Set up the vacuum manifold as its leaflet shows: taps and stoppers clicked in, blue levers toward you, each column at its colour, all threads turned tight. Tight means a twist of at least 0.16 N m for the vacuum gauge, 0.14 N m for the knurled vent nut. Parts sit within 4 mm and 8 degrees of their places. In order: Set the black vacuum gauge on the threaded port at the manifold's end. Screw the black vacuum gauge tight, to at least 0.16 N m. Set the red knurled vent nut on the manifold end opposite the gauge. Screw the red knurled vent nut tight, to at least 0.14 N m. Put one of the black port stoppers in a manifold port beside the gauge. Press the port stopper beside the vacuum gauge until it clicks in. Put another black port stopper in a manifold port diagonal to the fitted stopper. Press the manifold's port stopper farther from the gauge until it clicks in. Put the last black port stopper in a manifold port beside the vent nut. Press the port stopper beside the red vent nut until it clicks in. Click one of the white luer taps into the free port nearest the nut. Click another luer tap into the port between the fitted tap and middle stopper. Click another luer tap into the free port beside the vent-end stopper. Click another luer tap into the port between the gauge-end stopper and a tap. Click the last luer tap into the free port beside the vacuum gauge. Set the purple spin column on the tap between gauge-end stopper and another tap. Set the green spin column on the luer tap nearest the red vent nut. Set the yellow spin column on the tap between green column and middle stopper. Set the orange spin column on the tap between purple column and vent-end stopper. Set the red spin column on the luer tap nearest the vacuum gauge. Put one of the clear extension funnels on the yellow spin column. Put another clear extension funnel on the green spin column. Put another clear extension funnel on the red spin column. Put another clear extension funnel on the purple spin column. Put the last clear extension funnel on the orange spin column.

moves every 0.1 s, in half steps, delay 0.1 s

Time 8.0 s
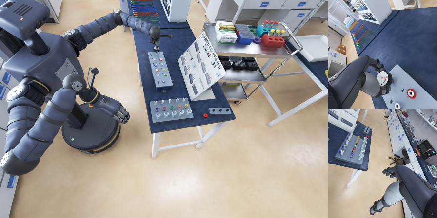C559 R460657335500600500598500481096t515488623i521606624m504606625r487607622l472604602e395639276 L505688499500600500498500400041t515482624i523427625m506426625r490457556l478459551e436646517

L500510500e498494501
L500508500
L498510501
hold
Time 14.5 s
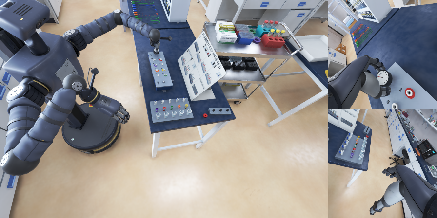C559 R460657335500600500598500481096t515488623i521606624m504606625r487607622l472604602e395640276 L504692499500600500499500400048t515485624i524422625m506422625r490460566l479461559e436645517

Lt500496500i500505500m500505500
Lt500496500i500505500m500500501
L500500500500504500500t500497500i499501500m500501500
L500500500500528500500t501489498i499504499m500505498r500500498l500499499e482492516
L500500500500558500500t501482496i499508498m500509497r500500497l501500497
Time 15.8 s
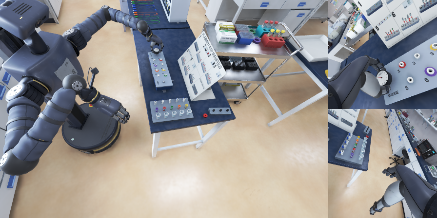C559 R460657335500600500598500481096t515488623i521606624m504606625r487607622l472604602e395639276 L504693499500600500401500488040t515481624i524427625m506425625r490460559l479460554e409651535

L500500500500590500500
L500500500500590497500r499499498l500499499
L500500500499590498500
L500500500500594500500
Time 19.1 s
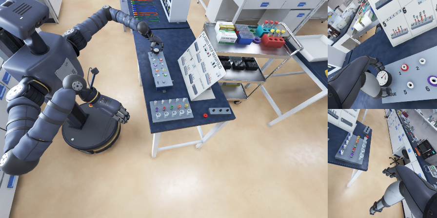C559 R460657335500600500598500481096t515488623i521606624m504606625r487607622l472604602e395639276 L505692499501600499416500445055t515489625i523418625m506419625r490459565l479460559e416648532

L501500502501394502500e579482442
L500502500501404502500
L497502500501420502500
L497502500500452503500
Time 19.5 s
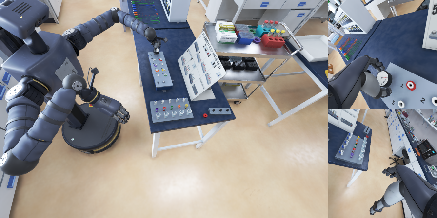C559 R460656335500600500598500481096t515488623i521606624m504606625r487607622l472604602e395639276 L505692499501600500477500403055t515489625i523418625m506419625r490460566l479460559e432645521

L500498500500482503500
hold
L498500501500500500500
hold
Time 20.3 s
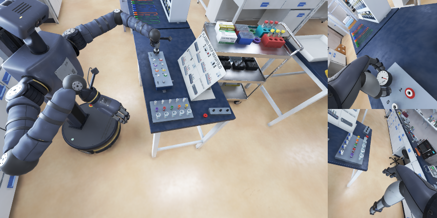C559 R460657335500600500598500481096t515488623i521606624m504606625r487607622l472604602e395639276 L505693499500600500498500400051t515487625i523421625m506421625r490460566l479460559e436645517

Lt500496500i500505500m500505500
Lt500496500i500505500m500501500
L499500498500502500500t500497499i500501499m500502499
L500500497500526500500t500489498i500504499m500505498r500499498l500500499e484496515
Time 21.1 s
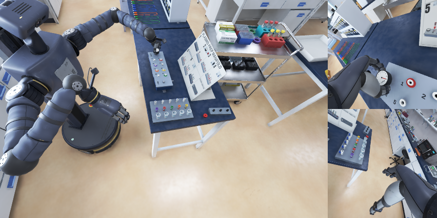C559 R459657335500600500598500481096t515488623i521606624m504606625r487607622l472604602e395639276 L505693499500600500445500416041t515482624i524426625m506425625r490460563l479460557e425646526

L499500498499608498500r500500497l501499498
L499500498499606498500t501480496r500500497l501499498
L499500498500604500500r500499497l500500498
L500500500500598500500
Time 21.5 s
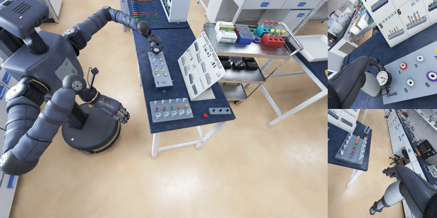C559 R459656335500600500598500481096t515488623i521606624m504606625r487607622l472604602e395639276 L504693499500600500402500479041t515482624i524426625m506425625r490460559l479459554e411650535

L500500500500592500500r500499498l500500498
L500500500500590500500
L500500500500590500500
Re500502500 L500500500499590498500r499499499l500499499e524492489
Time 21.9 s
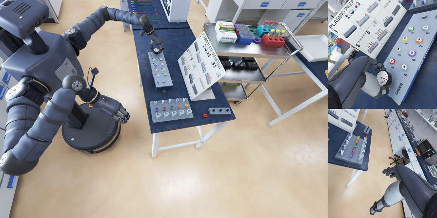C559 R459657335500600500598500481096t515488623i521606624m504606625r487607622l472604602e395639276 L504693499499600500407499537041t516482624i524427625m507426625r490459557l479459552e408651536

L500500500500594500500
L500500500500596500500
L500500500500602500500r500499499
L500500500500606500500
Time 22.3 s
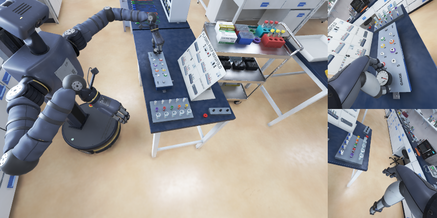C559 R459657335500600500598500481096t515488623i521606624m504606625r487607622l472604602e395639276 L504693499500600500452500588041t516482624i524426625m507426625r490458556l478458551e416650532

L500500500500598500500e590490436
L500500500501582502500
L499498498501552502500
hold
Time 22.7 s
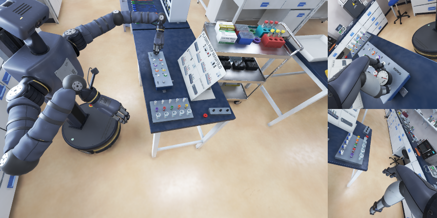C559 R460657335500600500598500481096t515488623i521606624m504606625r487607622l472604602e395639276 L504693499501600500517500599041t517482624i524426625m507426625r490457556l478458551e435649519

L499500498501506502500
hold
hold
L502498499t498482496i499508498m500508498
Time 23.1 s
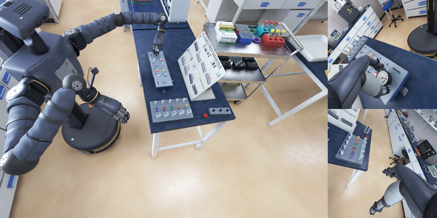C559 R460656335500600500598500481096t515488623i521606624m504606625r487607622l472604602e395639276 L504693499500600500519500598041t517482624i524426625m507426625r490457556l478458551e435649518

Lt499493499i499503499m500503499
Lt500501500i500499500m500499500
L499496498500496500500t500502500i500498500m500498500
L499498498500470500500t500503500i500497500m500497500
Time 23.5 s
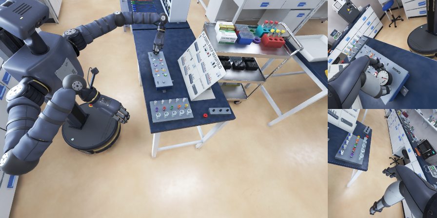C559 R460657335500600500598500481096t515488623i521606624m504606625r487607622l472604602e395639276 L504693499500600500519500598044t517484625i524425625m507425625r490457556l478458551e436649517

L500500500500440500500t500503500i500496500m500496500
L498500501500414500500t499504500i500495500m500495500r500500503l500501501
L498498501500400500500t499503500r500501504l501502505e411498561
L498498501499398498500t498501500r500502507l500501504
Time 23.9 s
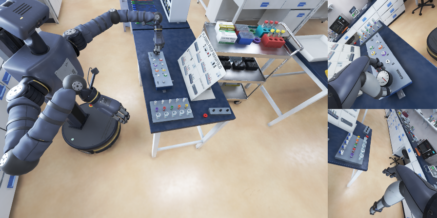C559 R460657335500600500598500481096t515488623i521606624m504606625r487607622l472604602e395639276 L504693499499600501471499596053t517488625i524420625m507420625r490458557l478459552e426650526

L499500498499400498500l500501503
L500500497499404498500r500499503l500500502
L500498497499408498500i499499500r500500502
L500500500500410500500r500500502l501500502
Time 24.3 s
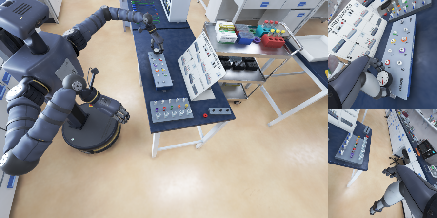C559 R460657335500600500598500481096t515488623i521606624m504606625r487607622l472604602e395639276 L504693499500600500415500553055t515488625i524419625m507419625r490459563l478460556e410650535

L500500500500412500500r500501502
L502498499500410500500l500500502
L503498500500404500500
L503500500500400500500r500500501e546480477
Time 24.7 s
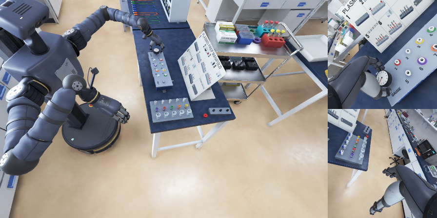C559 R459657335500600500598500481096t515488623i521606624m504606625r487607622l472604602e395639276 L504693499500600500402500480055t515488625i523418625m507419625r490460565l478460559e410650535

L501500502500396500500l501501501
L501498502500392500500
L501500502501392502500
L501502502501394502500e580482441
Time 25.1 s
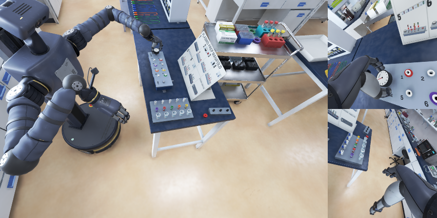C559 R459657335500600500598500481096t515488623i521606624m504606625r487607622l472604602e395639276 L505692499501600499436500423055t515488625i523418625m507419625r490460566l479461560e420647529

L500502500501404502500
L499500498501420502500
L497500500501452502500
L498500501501482502500
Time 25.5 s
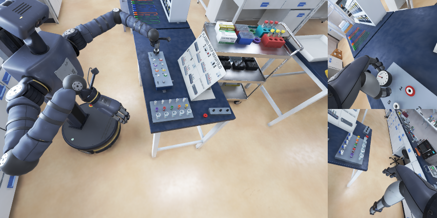C559 R460657335500600500598500481096t515488623i521606624m504606625r487607622l472604602e395639276 L505692499501600500495500400055t515488625i523418625m507419625r490460566l479461560e434644518

hold
L500500500
Lt500497500i500503500m500503500
L500502500t500495500i500505500m500505500
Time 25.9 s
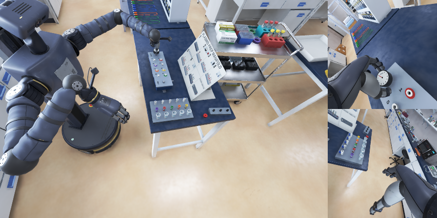C559 R460657335500600500598500481096t515488623i521606624m504606625r487607622l472604602e395639276 L505693499500600500498500400054t515488625i523419625m507419625r490460566l479461560e436644517

Lt500495500
Lt500495500i500504500m500505500
L500500500t500496500i500504500m500505500
Lt500500499i500504500m499500500
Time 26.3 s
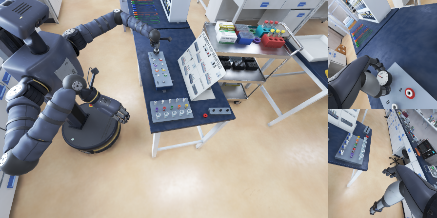C559 R460657335500600500598500481096t515488623i521606624m504606625r487607622l472604602e395639276 L505693500500600500498500400044t515483625i523425625m507424625r490460566l479461560e436645517

L499500498500502500500t500501500i500504501
L499500498498526501500t500493499i500502500m500504499r500500499l500500499e485496514
L500500500498558501500t501485498i500506499m500508498r500500497l500500498
L500500500499584498500t501479496i499509498m500511498l501500497
L499500498499598498500i499509498r500500497
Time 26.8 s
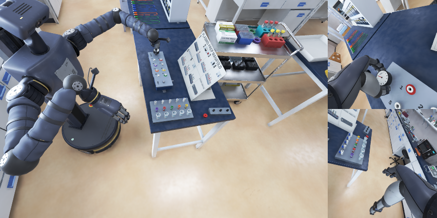C559 R460657335500600500598500481096t515488623i521606624m504606625r487607622l472604602e395639276 L505693499499600500470500405042t515482624i524425625m506425625r490460565l479461558e429645523

L499500498500604500500t501479495i499510498m500511497r500500497l501499497e422510555
L499500498500606500500t501480496r500500497
L499500498500606500500r500500497l500500498
L499500498499604498500r500500497l500500498
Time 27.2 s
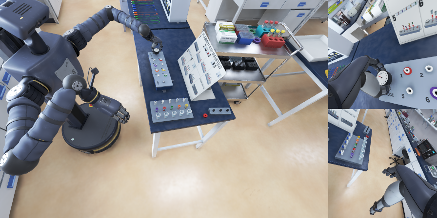C559 R460657335500600500598500481096t515488623i521606624m504606625r487607622l472604602e395639276 L504693499499600500412500452041t515481624i524426625m506425625r490460561l479460555e413649533

L500500500499598498500
L500500500500592500500r500499497l500499498
L500500500500590500500
L500500500500588500500
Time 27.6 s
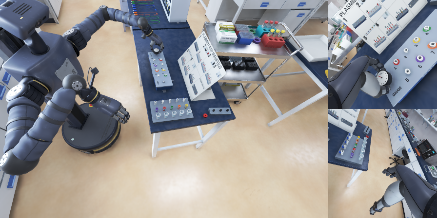C559 R459656335500600500598500481096t515488623i521606624m504606625r487607622l472604602e395639276 L504693499499600500401499513041t515481624i524426625m506425625r490460558l479460553e408651536

L500500500499588498500r499499499l500499499
L500500500500590500500
L500500500500596500500e558486470
L500500500500602500500t500479495r500499499l500499499
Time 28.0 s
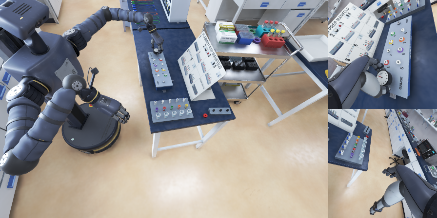C559 R459656335500600500598500481096t515488623i521606624m504606625r487607622l472604602e395639276 L504693499500600500429500570041t516482624i524426625m506426625r490458557l478459552e412651534

L500500500500604500500
L499500498500598500500
L499500498500584500500
L500498497501556502500
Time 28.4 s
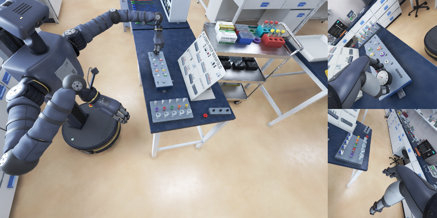C559 R460657335500600500598500481096t515488623i521606624m504606625r487607622l472604602e395639276 L504693499501600500494500600041t516481624i524426625m506426625r490458556l478458551e429649524

L500498497501524502500
hold
Lt498479495r500499500
L499498498501502502500t498481496i499508499m500509498
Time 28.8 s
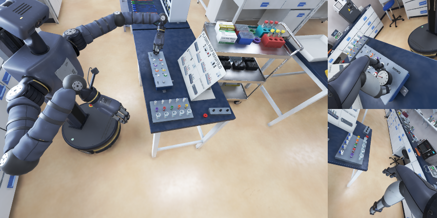C559 R460657335500600500598500481096t515488623i521606624m504606625r487607622l472604602e395639276 L504693499501600500519500598041t517482624i524426625m506426625r490458556l478458551e435649518

Lt499491499i500504500m500504499
Lt501500500i500499500m500499500r500501500
Lt501502500i500498500m500498500
L500498500500498500500t500502500i500497500m500497500
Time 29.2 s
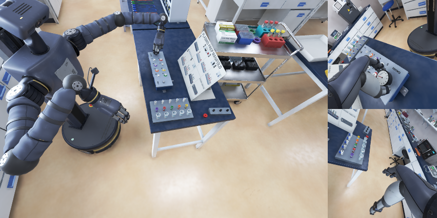C559 R460657335500600500598500481096t515488623i521606624m504606625r487607622l472604602e395639276 L504693499500600500520500598044t517484625i524425626m507425625r490458556l478458551e436649518

L500498500500478500500t500503500i500496500m500496500e479492519
L500498500500448500500t499505500i500494500m500495500r500501502l500501501
L498500501500422500500t499504500r500501506l501502505
L498500501500404500500t499502500r500501506l500502504
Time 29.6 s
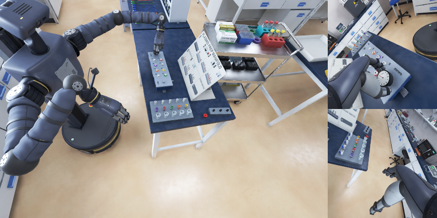C559 R460657335500600500598500481096t515488623i521606624m504606625r487607622l472604602e395639276 L505693499500600500494500600053t517488625i524420625m507420625r490459557l478459551e427649525

L498500501500398500500t499500500r500501503l501502504
L499498498500400500500r500500502l500501504
L499500498499404498500r500500502l501500504
L499500498499410498500r500500502
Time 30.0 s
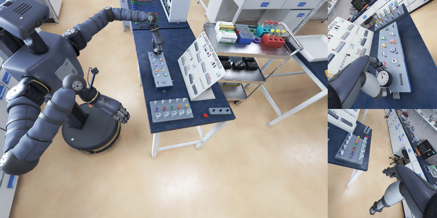C559 R459657335500600500598500481096t515488623i521606624m504606625r487607622l472604602e395639276 L504693499499600501435499576055t516489625i524418625m507419625r490460562l479461556e414650533

L500500500500412500500r500500502
L502500499500412500500r500500502l500500501
L502500499500410500500r500500502e502492496
L502498499500408500500
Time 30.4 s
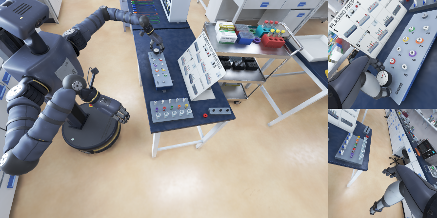C559 R460657335500600500598500481096t515488623i521606624m504606625r487607622l472604602e395639276 L504693499499600500401499513055t516489625i524418625m507419625r490460565l479461559e408651536

L503498500500402500500
L501500502500396500500
L501500502502394499500e569472459
L501500502501392502500
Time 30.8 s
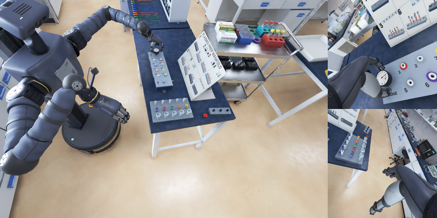C559 R460657335500600500598500481096t515488623i521606624m504606625r487607622l472604602e395639276 L504693499500600499417500444055t516489625i524418625m507419625r490460566l479461560e418647530

L501498502501392502500
L500502500501398502500
L500502500501412502500
L498500501500438503500
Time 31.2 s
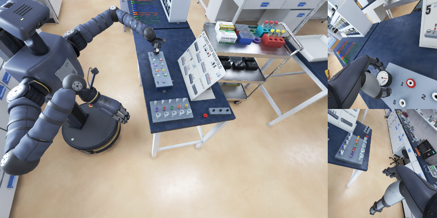C559 R460657335500600500598500481096t515488623i521606624m504606625r487607622l472604602e395640277 L505693499501600500479500402055t516489625i524418625m507419625r490460566l479461560e433644519

L499500498500472503500
hold
L498500501500500500500
hold
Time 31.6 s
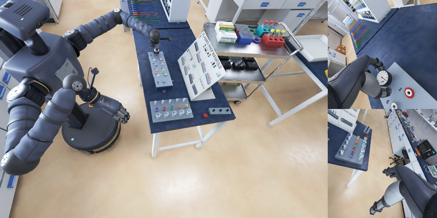C559 R460657335500600500598500481096t515488623i521606624m504606625r487607622l472604602e395640277 L505693499500600500498500400055t516489625i524418625m507419625r490460566l479461560e436644517

L500500500t499495500i500505500m500505500
L500502500
Lt500495500i500505500m500505500
Lt500496500i500505500m500505500
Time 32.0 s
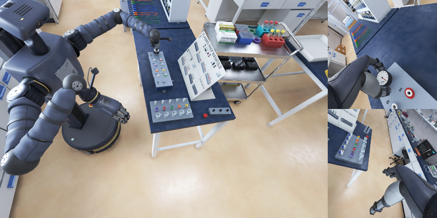C559 R460657335500600500598500481096t515488623i521606624m504606625r487607622l472604602e395640277 L505693499500600500498500400047t515485625i524423626m507423625r490460566l479461560e436644517

Lt500496500i500505500m500501500
Lt500501500i500505500
L499500498500516500500t500495499i499502499m500503499
L500500497500544500500t501487498i499505499m500507498r500500498l500500498e474494525
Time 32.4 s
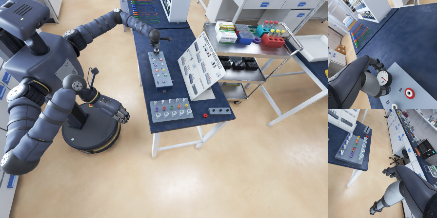C559 R460657335500600500598500481096t515488623i521606624m504606625r487607622l472604602e395640277 L505693500500600500494500400044t515483625i524426626m507424625r490460566l479461560e435644517

L500500497500574500500t501480496i499509498m499510497r500500497
L499500498500594500500t501480496i499510498m499511497l501500497
L500500500500604500500i499511498m500512497r500500497
L500500500500606500500r500500497l501499498
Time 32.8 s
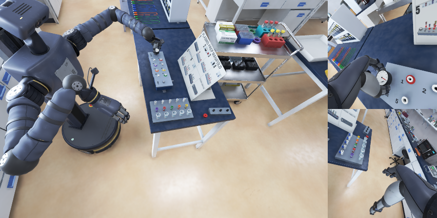C559 R459657335500600500598500481096t515488623i521606624m504606625r487607622l472604602e395639276 L505693499499600500435500424041t515481624i524426625m506425625r490460563l479461557e423646528

L499500498499606498500l500500498
L499500498497604500500r500500497l500500498
L499500498500600500500
L499500498500594500500r500499497l500499498
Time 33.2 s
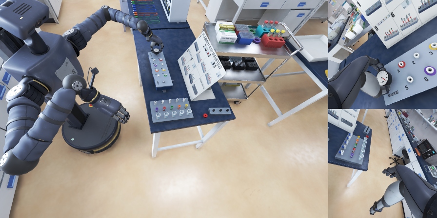C559 R460657335500600500598500481096t515488623i521606624m504606625r487607622l472604602e395639276 L504693499499600500401499490040t515481624i524427625m506425625r490460559l479460554e409650535

L500500500500590500500
L500500500499588498500
L500500500499588498500t501480495r499499498l500499498e517492492
L500500500500590500500
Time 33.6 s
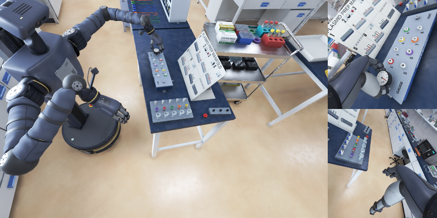C559 R459657335500600500598500481096t515488623i521606624m504606625r487607622l472604602e395639276 L504693499500600500411500545040t515482624i524427625m506426625r490459558l479459553e408651536

L500500500500594500500
L499500498500598500500
L500500500500604500500e582490449
L500500500500602500500
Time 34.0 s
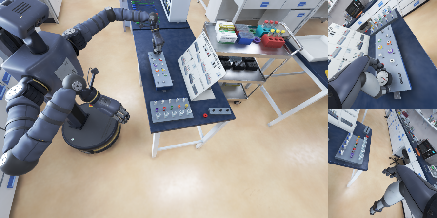C559 R459657335500600500598500481096t515488623i521606624m504606625r487607622l472604602e395639276 L504693499500600500470500595040t516482624i524427625m506426625r490458556l478459551e422649528

L500500500500590500500
L499500498500570500500
L499500498501538502500
hold
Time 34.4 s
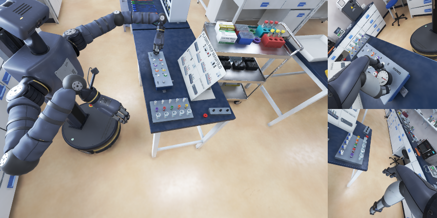C559 R460657335500600500598500481096t515488623i521606624m504606625r487607622l472604602e395639276 L504693499500600499519501598040t516482624i524427625m506426625r490458556l478459551e435649518

Lt499479496m500509498r500499500
hold
Lt499487498i499506499m500506499
L500498500t500498500i500501500m500501500r500501500
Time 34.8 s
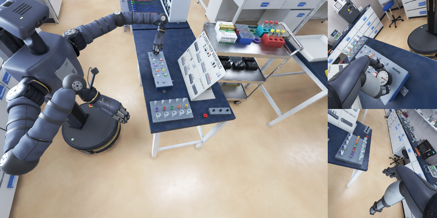C559 R460657335500600500598500481096t515488623i521606624m504606625r487607622l472604602e395639276 L504693499500600500519500598041t515482624i524427625m506426625r490458556l478459551e436649518

Lt501501500i500499500m500499500
L500498500t501502500i500497500m500498500
L500498500500488500500t500503500i500496500m500497500e490494510
L500498500500460500500t500505500i500493500m500494500r500500501l500501501
L498500501502432499500t499505500r500502503l501502503
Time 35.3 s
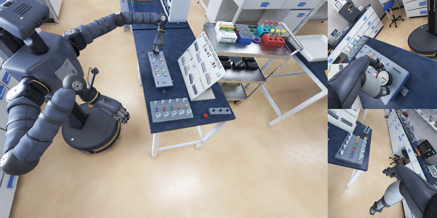C559 R460657335500600500598500481096t515488623i521606624m504606625r487607622l472604602e395639276 L504693499500600500513500599048t516486624i524423625m506423626r490459556l478459551e433648520

L498500501502410499500t499502500r500501506l501502505
L500498500500400500500r500501504
L499498498499398498500
L499500498499402498500r500499504l500500502
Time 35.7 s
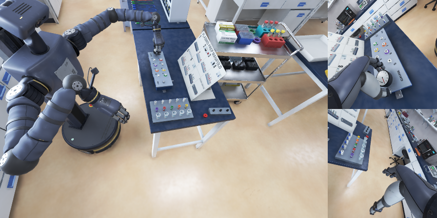C559 R459657335500600500598500481096t515488623i521606624m504606625r487607622l472604602e395639276 L504693499499600501449499586055t515489624i524418625m506418626r490460561l479461556e416650532

L499500498499408498500
L502498499499412498500l500500502
L502498499499412498500r500500502l500500502
L500500500500410500500e497494500
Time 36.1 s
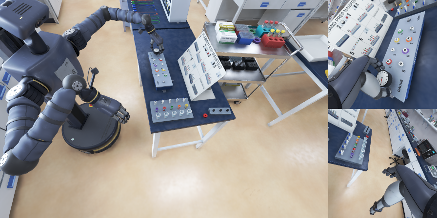C559 R460657335500600500598500481096t515488623i521606624m504606625r487607622l472604602e395639276 L504693499500600500406500535055t515489624i524418625m506418626r490459565l478461558e407651536

L500500500500408500500
L503500500500404500500
L503500500500400500500e550478474
L503500500500396500500
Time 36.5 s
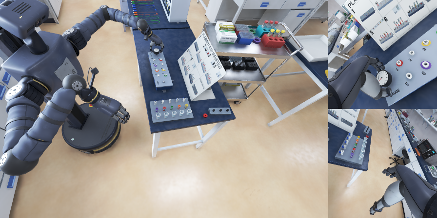C559 R459657335500600500598500481096t515488623i521606624m504606625r487607622l472604602e395639276 L504693499500600499405500468055t515489624i524418625m506418626r490459566l478461559e413648533

L501498502501392502500
L501500502501390502500
L501500502501394502500e578480440
L500502500501408502500
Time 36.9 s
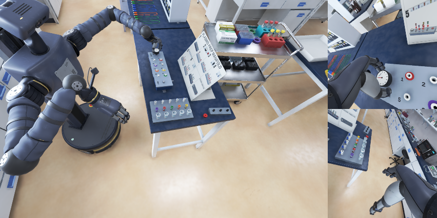C559 R459656335500600500598500481096t515488623i521606624m504606625r487607622l472604602e395639276 L505693499501600499447500415055t515489624i524418625m506418626r490459566l478461559e425645526

L497500500501426502500
L497500500500458503500
hold
L498500501500498500500
